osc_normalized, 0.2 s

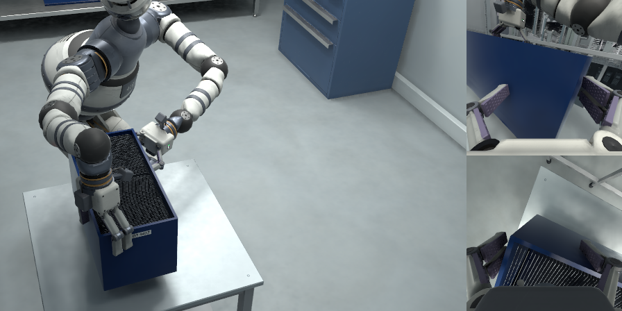R 405 -646 843, 5 -6 -100, -94 34 -7, 120. L 296 -369 821, -19 -98 0, -96 19 21, 120. Camera 942 -1360 1733, -27 75 -60, 92 38 6

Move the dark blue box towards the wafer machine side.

[-0.122, -0.070, 0.014, -0.001, -0.012, -0.004, -1.00, -0.107, -0.056, 0.013, -0.006, -0.011, -0.014, -1.00]
